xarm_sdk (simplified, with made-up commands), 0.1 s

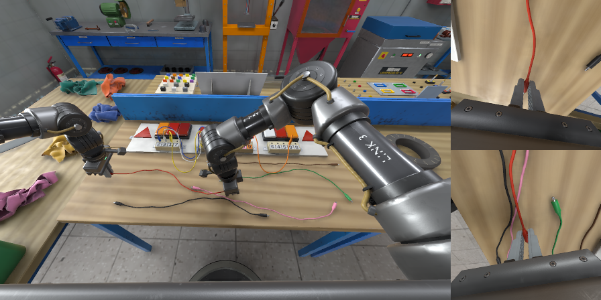R 433 -33 35, 5 -19 -98, 99 13 2, 10. L 508 486 44, 2 17 -98, -100 -5 -3, 10. Base. Head 0 49. Camera 130 2 620, 66 -1 -75, -1 -100 0
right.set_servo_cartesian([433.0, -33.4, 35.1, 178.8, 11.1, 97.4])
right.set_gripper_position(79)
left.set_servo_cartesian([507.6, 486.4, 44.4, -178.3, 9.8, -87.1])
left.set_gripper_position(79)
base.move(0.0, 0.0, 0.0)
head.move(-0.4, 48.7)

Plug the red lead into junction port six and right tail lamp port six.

right.set_servo_cartesian([442.4, -49.9, 72.0, 172.5, 4.1, 89.3])
right.set_gripper_position(1)
left.set_servo_cartesian([513.8, 435.5, 86.9, -172.3, 1.8, -79.9])
left.set_gripper_position(1)
base.move(-0.1, 0.0, 0.0)
